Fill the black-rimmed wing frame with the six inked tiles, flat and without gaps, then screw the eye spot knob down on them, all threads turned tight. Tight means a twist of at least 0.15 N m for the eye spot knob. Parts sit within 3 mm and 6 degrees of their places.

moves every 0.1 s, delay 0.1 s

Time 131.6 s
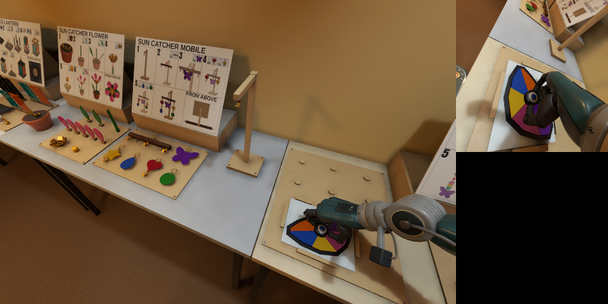C545 R566632304501600498427502568020t516523606i517572609m507545563r490542556l478542551e623550226

R498497500500461500500i500502499
R497498500500453501500
R497499500500447501500
R497499500500443500500m500499504r500500503l500499503
R497500500500441500500m500500506r500499504
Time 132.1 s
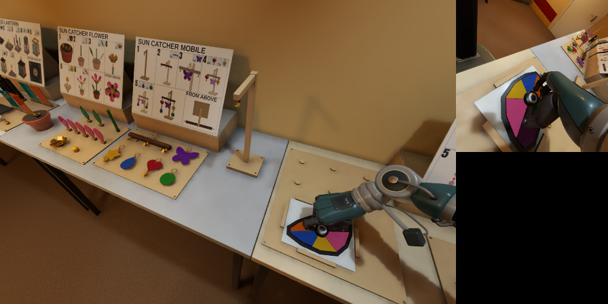C545 R566631304501600499400501494025t516520606i517575608m507545563r490542556l478542551e620555238

R498500500500440500500m500500507r500497505l501498506
R499500499500440500500m500500506r500499506l500499504
R499500498500441499500m500499505l500500503
R499500498500441499500r500501503l500500502e477495535
R499500499500440499500i500499500r500500502
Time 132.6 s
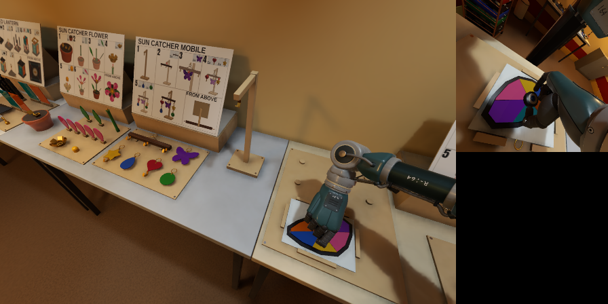C545 R565631304500600500458500409024t516520606i517575608m507543573r490540564l478540557e610557260

R499500499501440498500
R500500499501440498500l500500501e484486518
R501500499501440499500m500500501e486479514
R500499500500441499500
R500499499500441499500
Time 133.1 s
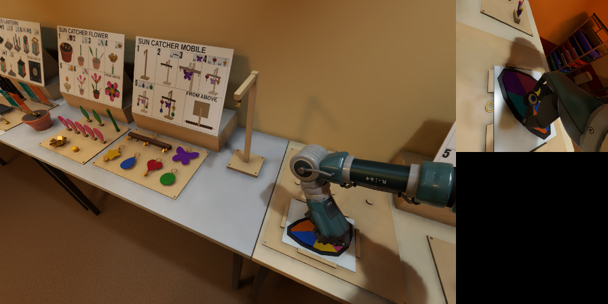C545 R565631303499600501562501421023t516520606i517574608m507543574r490540566l478540559e601551271

R500500499501441499500l501499501
R500500499501441500500e507482489
R500499500500441500500
R500499500500441500500
R500500500500441500500e528498462
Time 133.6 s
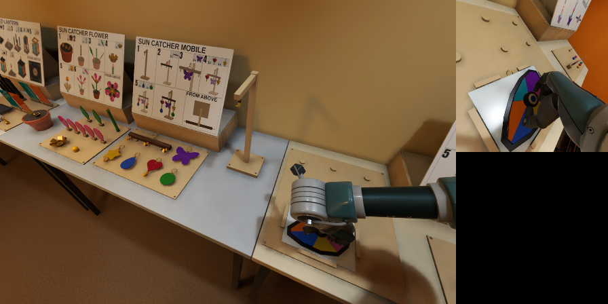C545 R566631303499600499598501518023t516520606i517574608m507543574r490540566l479539560e603542268

R500500500501445500500e534512451
R500501499501454500500e533519448
R500501499501468500500e521516460
R500501500501485500500
hold
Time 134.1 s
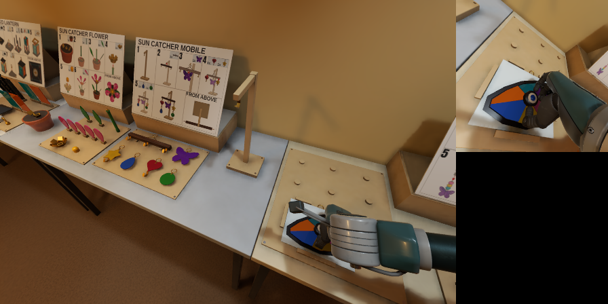C545 R566632303500600499555501584023t516520606i517574608m507543574r490540566l479539560e616546247

hold
hold
hold
R499500500500499500500t500502501i500497500e501505497
Rt501504501i501495500e504507494
R499500500500498500500i501495500
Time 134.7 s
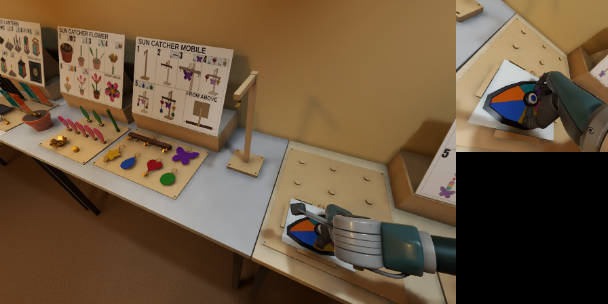C545 R566632303499600499554501584023t516520606i517573608m507543574r490540566l479539560e617547245

R500500499500498500500t500501500i500495500e503506493
R499500500500498500500t500501499i500498499e504505493
R499501500500500500500t500506498i501494497m500500498r500500498l500501498
R499501499500513500500t501512496i502490495m500500497r500500497l501500497
R499500499500530500500t501512496i502489495m500500497
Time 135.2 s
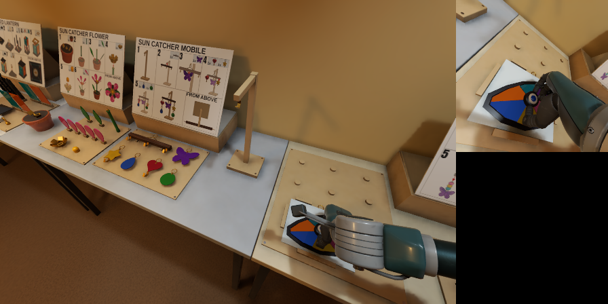C545 R566633303499600499551502586019t517522606i517569607m507543574r490540565l479539559e618550243

R498501499500545500500t501513496i502488496m500500497r500500497l501500497e482510540
R497500499500553499500m500500497r500500497e477508545
R497500500499557499500m500500497l500500498
R497501500499558500500m500500497r500500497l500500498
R498501500500558500500
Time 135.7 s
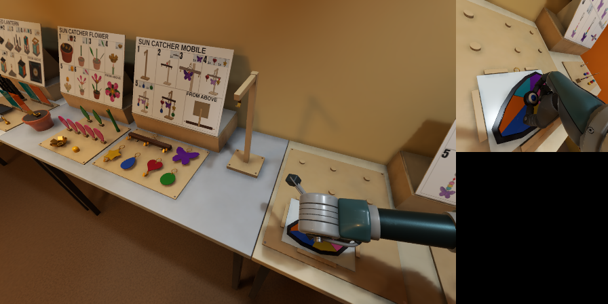C545 R566632303499600500597501524017t516523606i518569607m507543569r491540561l479539555e609555261

R498501500500558499500m500500497r500501497l500501498
R498501500499558499500
R498501500499559500500m500500497l500501498
R499501501500559500500m500501498r499501499
R499501501500558500500e498463506
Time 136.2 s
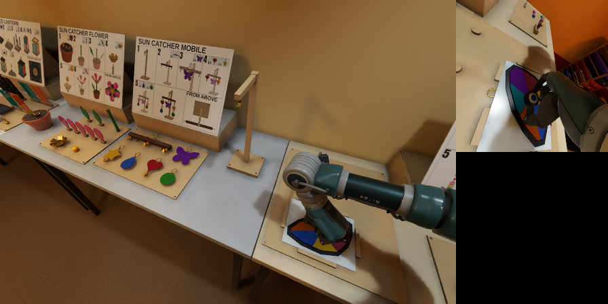C545 R565633303500600500568500427017t516524606i518569607m507543565r491541558l479540552e604565268

R500501501500558500500
R501499501501559499500m500501499r500501499l500501499e511481489
R501500500500559501500
R501499501500559500500
R501499500500559500500
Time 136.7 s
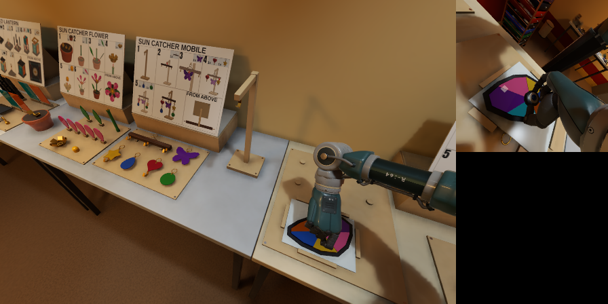C545 R565633304501600500470501405018t516524606i517569608m507545563r490542556l478541551e607557264

R501499500501556500500
R501499500501547501500
R501499500500536501500
R501499500500531500500
R501499500501530500500t505511497i502487494r500501500
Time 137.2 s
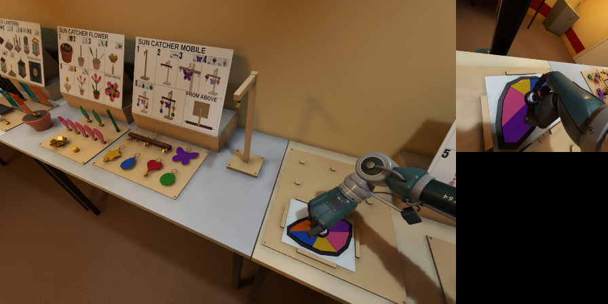C545 R565633304501600499407501464017t514525606i518569608m507545563r490542556l478541551e617559247

R501499500501530500500
R501499499501530500500
R501499499501530500500
R501499500501530500500
R501499500501530500500
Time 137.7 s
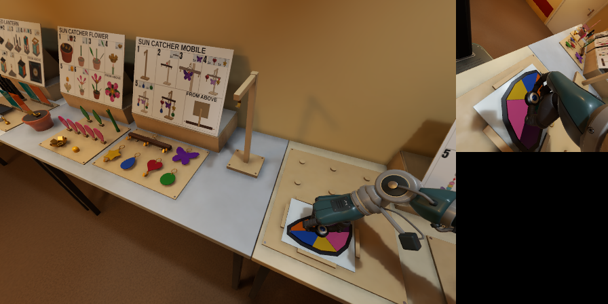C545 R566633304502600498401502516017t514525606i518569608m507545563r490543556l478541551e621557235

R501499501501530500500
R502499502501530500500
R502499502501529500500t506511496i500487494
R502498502501519500500
hold
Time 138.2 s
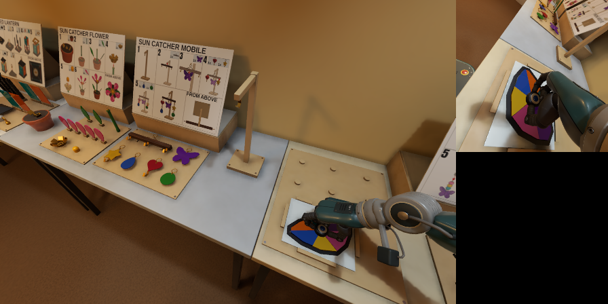C545 R566633304500600497422502562017t514525606i519569608m507545563r490543556l478541551e623554226

hold
hold
hold
R502498502501503499500t504506498i500493497
R502498502501504499500t500501500i500499500
Rt500499500i500501500
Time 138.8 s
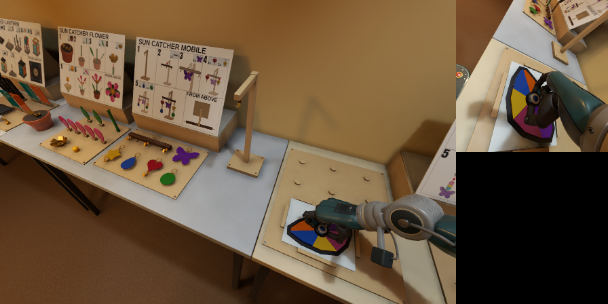C545 R566633304500600497425502567018t514524606i518570608m507545563r490543556l478541551e623554225

R501498500t499498500i500502500
R500495500501502500500t500497500i500502500
R501491500501500500500t500497500i500502500
R504485500501495500500t500492502i499508500m500499504r500499502l500499503
R508478499500489500500i498508500m500499506r500498506
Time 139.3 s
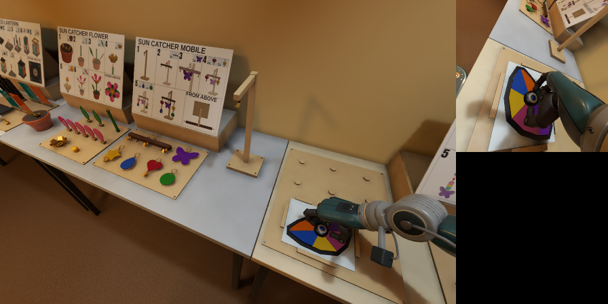C545 R566631304500600498427501569023t514521607i518573609m507545563r490543556l478541551e623553224

R514468499500479500500t501495501i498505500m500500506r500499505l501498506
R519460499500471500500m500500506r500499503l500499504
R520455499500469501500m500500505r500500502l500500502e499490505
R518455498500471502500t501500500i500499500m500499504r500500502l500500502e498487509
R513465498500478501500r500500502e498490509
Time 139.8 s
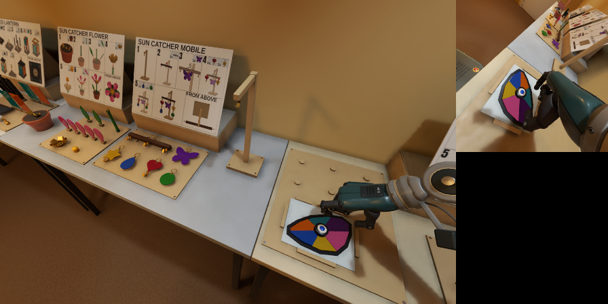C545 R575614304500600499407501536032t515514608i516580609m507544572r490541562l478540556e623551223

R508477499500486500500r500500502e498494509
R504489499499493500500r500500502l500500502e499497505
Re500502502
R499499500r500499502
hold
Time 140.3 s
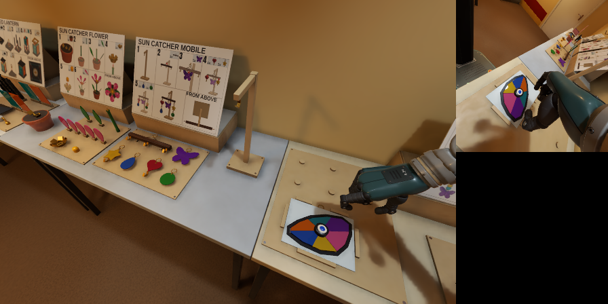C545 R579603303499600499401499513032t516514608i516579609m507543574r490541565l478539559e622548226

Rl501500500
hold
hold
hold
hold
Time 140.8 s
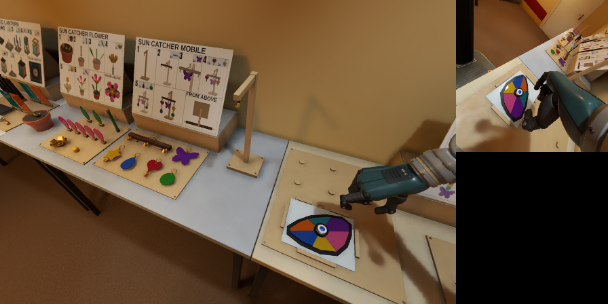C545 R579603303499600499401499513032t516514608i516579609m507543574r490540566l479539559e622548226

hold
hold
hold
hold
hold
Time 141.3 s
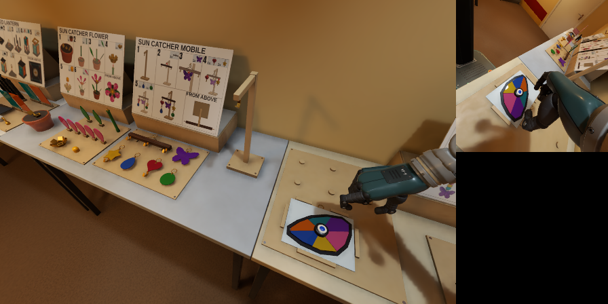C545 R579603303499600499401499513032t516514608i516579609m507543574r490540566l479539559e622548226

done
